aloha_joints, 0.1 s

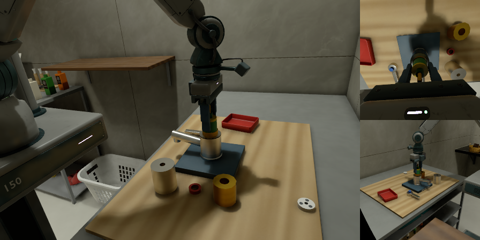R joints -25 36 10 104 -8 40 38, 486 274 133, -1 0 -100, 2 -100 0, 42. Torso joints 585. Base. Camera 681 -249 392, -43 81 -40, 90 43 -10
[-0.440, 0.635, 0.170, 1.816, -0.148, 0.706, 0.668, 0.38, 0.585, 0.000, 0.000, 0.000]

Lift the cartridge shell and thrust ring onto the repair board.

[-0.439, 0.633, 0.170, 1.817, -0.148, 0.707, 0.667, 0.30, 0.585, 0.000, 0.000, 0.000]
